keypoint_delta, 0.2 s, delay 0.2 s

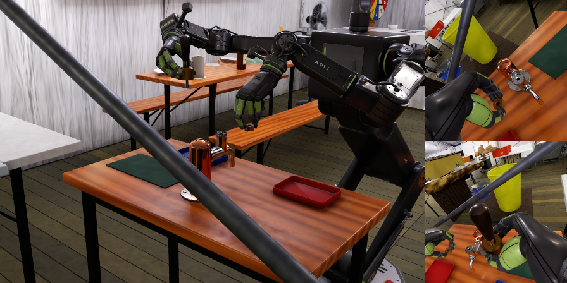R -76 225 1314, 57 64 -51, -67 0 -74, 34, tips 15 22 124, 24 71 125, 6 71 126, -10 43 56, -22 42 51. L 99 334 1161, 0 100 0, 78 0 63, 19, tips 15 -29 124, 24 -62 125, 6 -63 125, -10 -41 59, -22 -41 53. Camera 1315, 0 31 95, 100 -1 0

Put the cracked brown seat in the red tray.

R500500500489500490509500512t502520495i499490498m500490497r500500500l500500500 L577550477487499493512499511t501492499i499504499m500504498r500499498l500499498
